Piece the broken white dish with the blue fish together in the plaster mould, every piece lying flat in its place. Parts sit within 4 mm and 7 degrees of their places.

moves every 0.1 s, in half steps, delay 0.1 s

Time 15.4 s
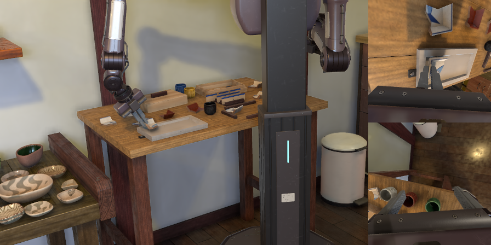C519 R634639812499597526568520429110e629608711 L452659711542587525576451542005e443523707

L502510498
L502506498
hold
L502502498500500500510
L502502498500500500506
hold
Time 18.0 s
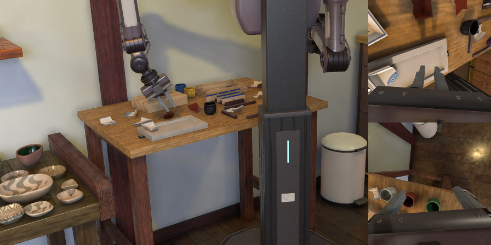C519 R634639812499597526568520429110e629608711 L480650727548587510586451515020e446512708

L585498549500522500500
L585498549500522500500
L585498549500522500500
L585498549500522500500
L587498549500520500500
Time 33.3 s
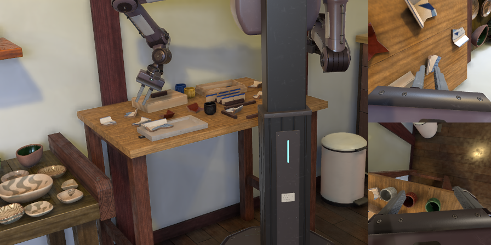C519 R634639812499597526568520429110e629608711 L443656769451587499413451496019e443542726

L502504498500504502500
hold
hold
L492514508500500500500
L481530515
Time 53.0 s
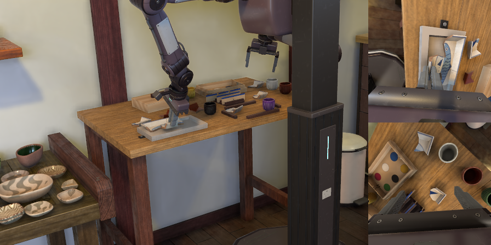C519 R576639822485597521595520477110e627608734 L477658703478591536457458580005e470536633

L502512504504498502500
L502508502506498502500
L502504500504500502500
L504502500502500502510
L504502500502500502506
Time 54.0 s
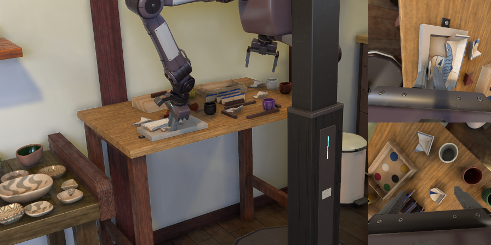C519 R576639822485597521595520477110e627608734 L477662704476589539458454578011e467539638

hold
R504500502498506500460 L506482494
R504500508496512500460 L509462488
R505502514492520500460 L512434475498500500500
R507504518490530499500 L510414461498500498500
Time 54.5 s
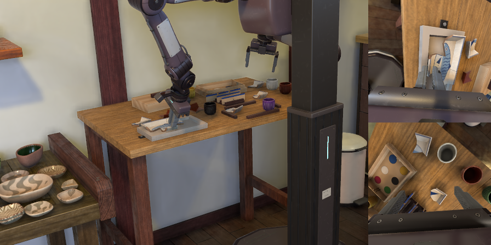C519 R576639824487597520594519470110e627608736 L478656702476589539458454578011e470536634

R509506523488534501460 L497416448496500498500
R508506527488534501460 L482432437494500498500
R504506528488534499460 L464458434494500498500
R504508528488534499460 L450482433494500496500
R506508528488536499460 L444496433492500496500
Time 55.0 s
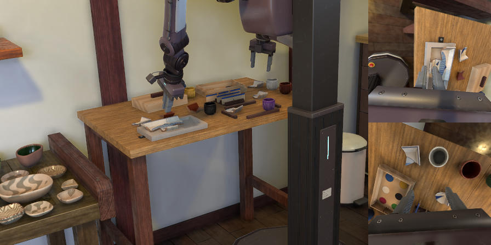C519 R578641831492599512579514440063e624608747 L472639686478591535457459580011e492516616

R506506526488536499464 L444500435492500498500
R508506527488534499500 L446500433494500498500
R508506527488534499500 L446498433494500498500
R508506527488534499500 L446496435492500498500
R508506527488534499500 L448498435492500498500
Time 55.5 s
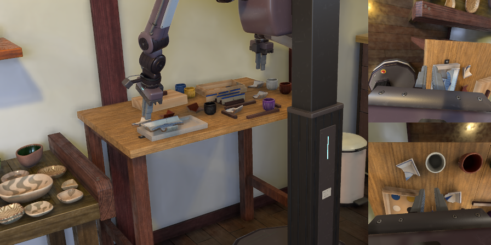C519 R579643839495600502554504416020e620607758 L456639668481594529455466583011e497511615

R508506529488534501500 L453500441494500498500
R506506526488534501500 L461498452494498496500
R506506526488536499500 L474498466492498498500
R508506529488536499500 L487498481494500498500
R508506529488534499500 L496498494496500498500
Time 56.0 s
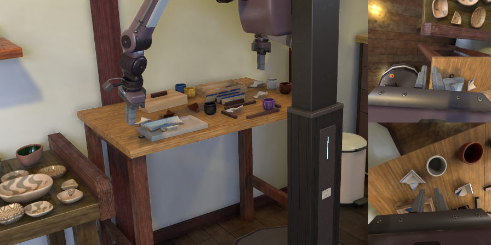C519 R581645846494599491522493403020e615604768 L444639655484596523454473584011e495510617

R508506527488534499500
R508506527488534499500 L502498498
R506506526488534499500 L502498498
R506506526488534499500
R506506526488534499500
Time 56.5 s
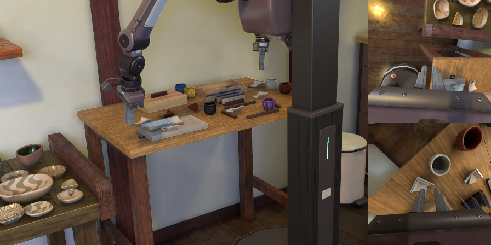C519 R582647854490598482489481403020e610599779 L444639655485597521454474585011e494510617

R506508528488534499500
R508510529488536499500
R509514525490536499500
R507520520490534499500
R505526512490532499500
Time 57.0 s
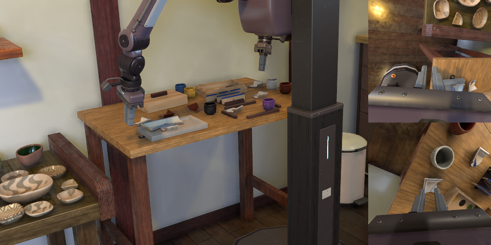C519 R584651862483595475457470415020e605591789 L444639655485597521454474585011e494510617

R504528506490528499500
R502522502492520500500
R502512500496512500500
R502504498
hold
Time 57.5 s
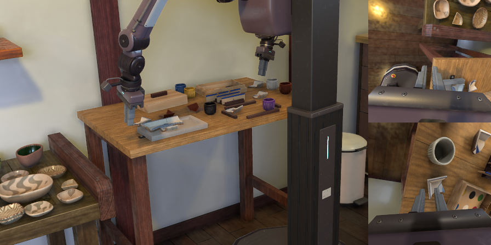C519 R584656863477593472441464428020e602585795 L444639655485597521454474585011e494510617

hold
R494516500
R484530501502500500500
R482532499
R486528497
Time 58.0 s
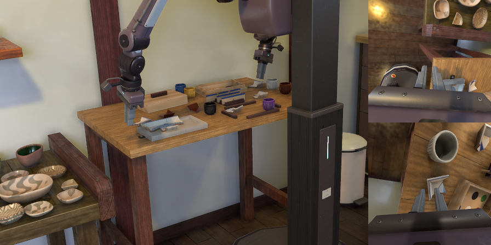C519 R581661863478594473441465427020e601584795 L444639655485597521454474585011e494510617

R492518496
R498508498
R502504498
hold
hold
R504498498500500502480
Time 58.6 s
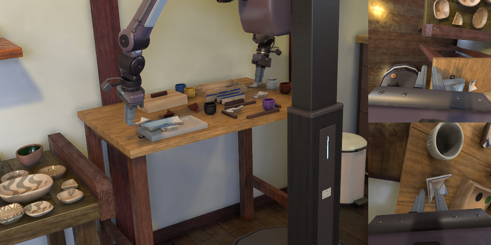C519 R579665863478594473441465427020e600582797 L444639655485597521454474585011e494510617

hold
hold
hold
hold
hold
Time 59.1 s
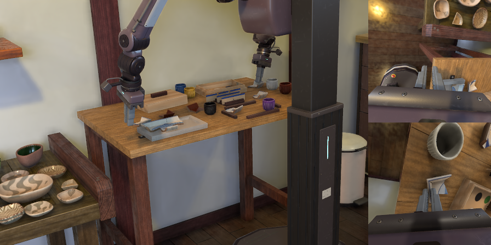C519 R580665863477593473441464427006e600582796 L444639655485597521454474585011e494510617

R502500498
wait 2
R502484498
R502464500
R504438500
R502418498
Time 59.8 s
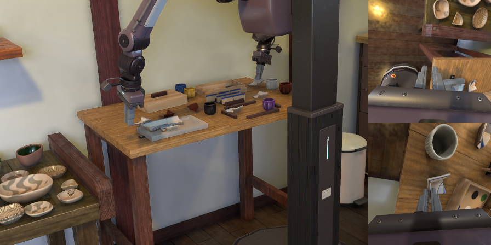C519 R580659863477593473441464427006e600584795 L444639655485597521454474585011e494510617

R502430496
R502454498
R502476500
hold
hold
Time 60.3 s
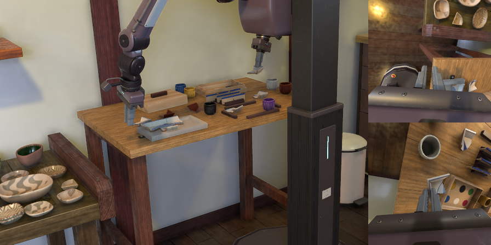C519 R579646863477593473441464427006e602586794 L444639655485597521454474585011e494510617

hold
hold
B498504501
R504500498 B493512502
B488520503
B483528505
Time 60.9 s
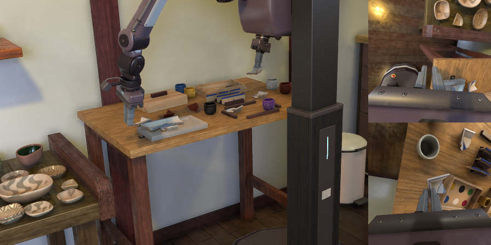C519 R578646861477593472442464427006e601586791 L443638653485597521453474585011e493510614

B479535507
B475541508
B472546508
B469550509
B467554510
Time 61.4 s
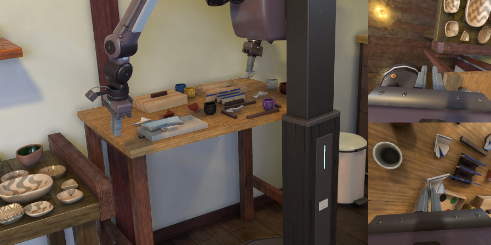C519 R564646838478593472443464426006e589587770 L435639627484597521451474583011e486510590

B466556511
B465557511
B465556510
B466555510
B467553510
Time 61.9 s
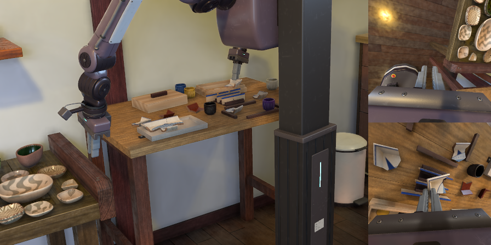C519 R544646803479593471446464423006e572587736 L424639586484597520448474581011e476510552

B470550509
B473545508
B476539508
B480532506
B484526505
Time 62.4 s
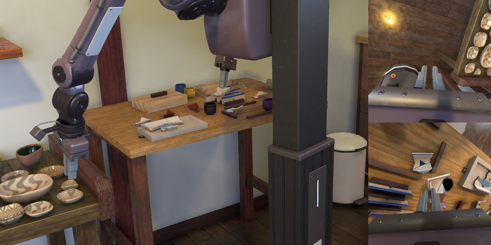C519 R529646773480593471449465422006e559586707 L415639552483596520445474579011e469510520

B489519503
B494510502
hold
hold
hold
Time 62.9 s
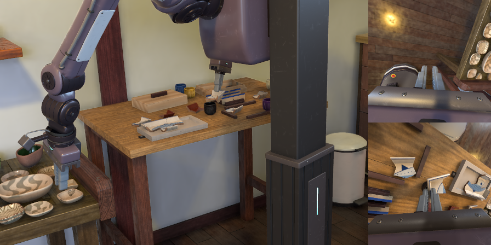C519 R524646763480593470450465421006e555586697 L413639541483596520444474579011e467510509

hold
hold
hold
hold
hold
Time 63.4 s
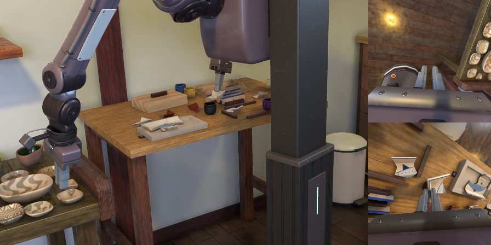C519 R524646763480593470450464421006e555587697 L413639541483597520444474579011e467510509

hold
R500500498502494502500
R498498494504488504500
R495498486508480506500
R491498483511472511500
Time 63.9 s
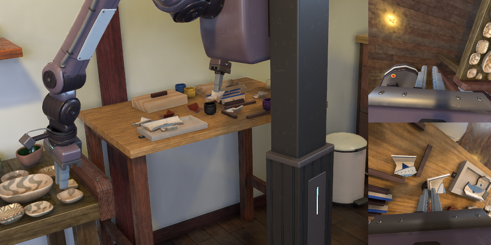C519 R523646763480594471454465419006e555587696 L413639541483597520444474579011e467510509

R487498481511468513500
R485500479511468511500
R485500479513466511500
R485498479513466511500
R485498479513466511500
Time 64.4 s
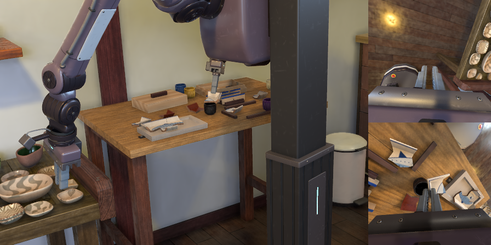C519 R519646758479595476484472405006e555593688 L413639541483597520444474579011e467510509

R483500477512466509500
R485500477512468509500
R485498479513466509500
R485500479513466509500
R485500479513466509500
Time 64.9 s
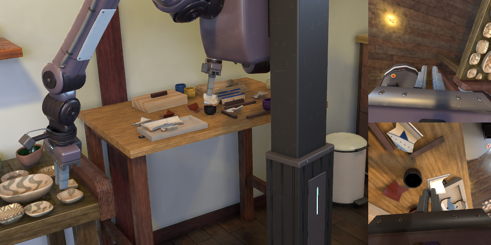C519 R514646752478596481518485403006e555598680 L413639541483597520444474579011e467510509

R485498479513466509500
R485498477514466507500
R483500479514466507500
R485500479512466507500
R485498479512466505500
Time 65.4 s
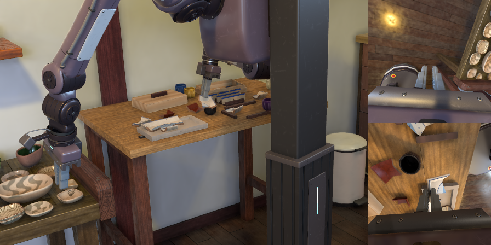C519 R509646746477596487550500413006e555601672 L413639541483597520444474579011e467510509

R485500479514466505500
R483500479514466507500
R485500477514466505500
R485498479514466505500
R485498479514466505500
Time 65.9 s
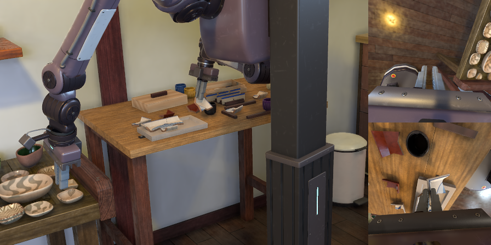C519 R504646740477597491575513436006e555603665 L413639541483597520444474579011e467510509

R485498479514466505500
R485500479514466503500
R483500479514466503500
R485498477514466503500
R485498479514466503500
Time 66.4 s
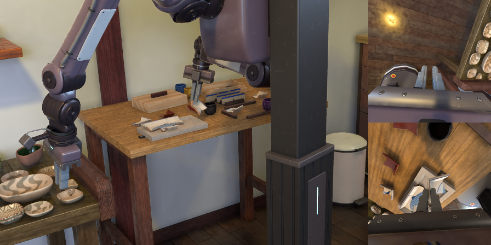C519 R499646734476597497592522466006e557604659 L413639541483597520444474579011e467510509

R485500479516464503500
R485500479516466501500e508504494
R485498479514468501500
R493498488508480500500
hold
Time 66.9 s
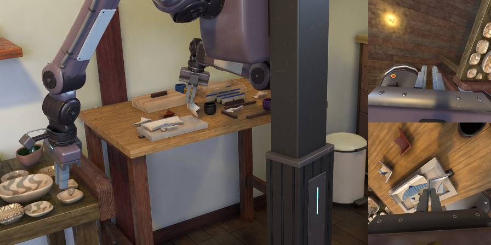C519 R494646728475597502597525501006e559605655 L413639541483597520444474579011e467510509

hold
R494500492506486500500
R487498483512470499500
R485498477514466499500
R485498477516466501500
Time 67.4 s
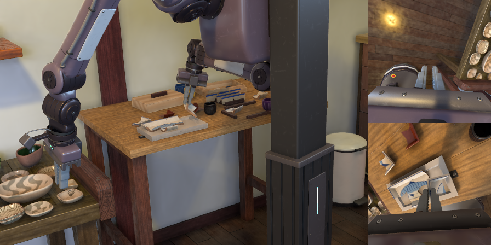C519 R492646726475597504596524516006e560606654 L413639541483597520444474579011e467510509

R485500479516466499500
R483498479514466499500
R483498481514466499500
R485500479514464499500
R485500479514464497500
